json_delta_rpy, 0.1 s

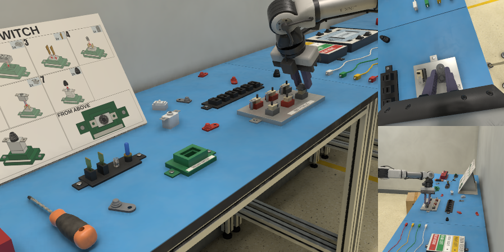R 678 -402 54, -21 -49 -85, -92 40 0, 20. Base. Camera 599 644 379, 34 -85 -40, -94 -35 -6

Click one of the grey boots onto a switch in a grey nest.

{"arm": {"position": {"x": -0.1, "y": 0.0, "z": -2.4}, "grip": 0.08}}
